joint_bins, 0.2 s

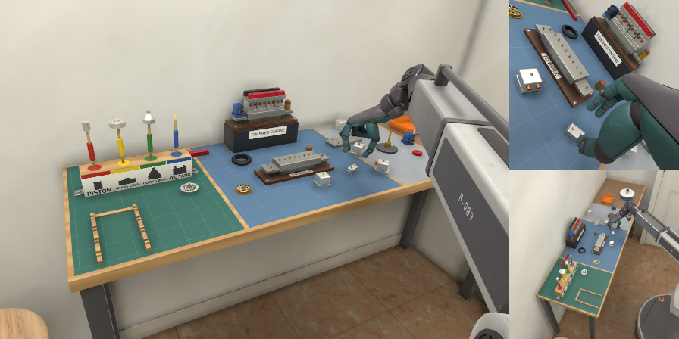R joints 21 92 209 33 -76 -65, 765 -163 71, 0 1 -100, 76 65 0, 38, tips 15 21 122, 24 74 123, 6 74 123, -9 31 78, -18 32 70. Torso joints 522. Base. Camera -29 282 475, 86 -18 -48, -18 -98 4

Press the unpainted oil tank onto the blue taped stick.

128 128 128 128 128 128 103 128 128 128 128 128 128 128 128 128 128 128 128 128 128 128 128 128 128 128
